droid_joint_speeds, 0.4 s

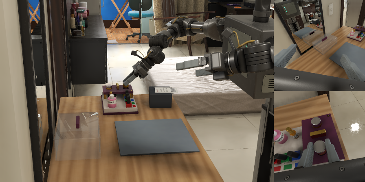R joints 70 73 -87 124 -38 -46 -60, 544 -408 940, 74 -3 -67, -4 -100 0, 28. L joints 19 72 34 126 -70 17 -106, 460 394 1244, 71 -62 -32, -70 -61 -38, 110. Torso joints 744. Base. Camera 801 1455 1577, -16 -93 -34, -99 16 1

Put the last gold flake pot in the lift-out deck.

[-0.05, 0.00, -0.01, -0.01, 0.08, -0.01, -0.06, 0.80, 0.00, 0.00, 0.00, 0.00, 0.00, 0.00, 0.00, 0.00, 0.000, 0.000, 0.000, 0.000]
